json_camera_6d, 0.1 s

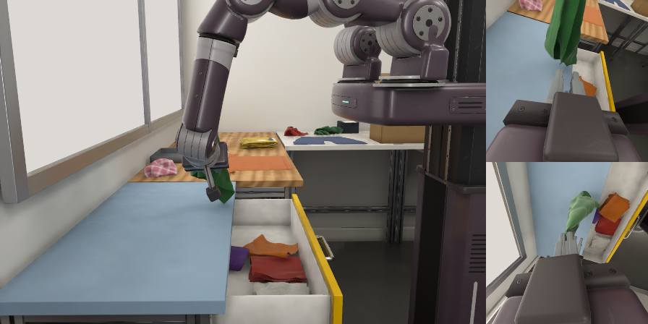R -87 -207 1039, -28 94 19, 92 20 35, 2. L -76 11 966, 4 22 97, 100 -8 -2, 18. Base. Camera 1136, -1 -98 -19
{"right": {"position": [-0.087, -0.207, 1.039], "rotation": [-0.289, -0.271, 0.918, 0.916, 0.199, 0.347], "gripper": 0.002}, "left": {"position": [-0.076, 0.011, 0.966], "rotation": [-0.076, -0.972, 0.223, 0.996, -0.083, -0.022], "gripper": 0.018}, "base": [0.000, 0.000, 0.000]}

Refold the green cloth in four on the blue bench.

{"right": {"position": [-0.087, -0.207, 1.040], "rotation": [-0.289, -0.271, 0.918, 0.917, 0.199, 0.347], "gripper": 0.003}, "left": {"position": [-0.075, 0.016, 0.994], "rotation": [-0.076, -0.973, 0.219, 0.997, -0.081, -0.014], "gripper": 0.018}, "base": [0.000, 0.000, 0.000]}
